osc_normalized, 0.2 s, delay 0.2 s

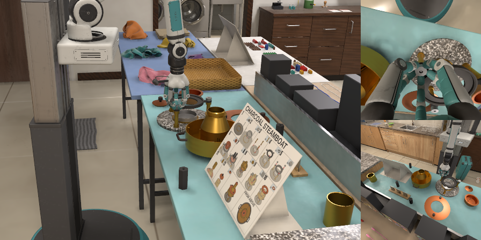R 418 106 119, 0 0 -100, 58 82 0, 24, tips 0 -19 147, 19 -6 148, 13 17 147, -11 16 148, -19 -6 148. Base. Camera 325 -1762 847, 5 92 -39, 100 -5 2

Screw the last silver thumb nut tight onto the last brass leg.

[0.002, -0.001, -0.003, -0.002, 0.002, -0.342, 0.93, 0.000, 0.106, -0.069, -0.139, 0.043, -0.106, -0.089, -0.116, -0.105, 0.079, -0.119, -0.108, 0.134, 0.039, -0.105, 0.000, 0.000, 0.000]
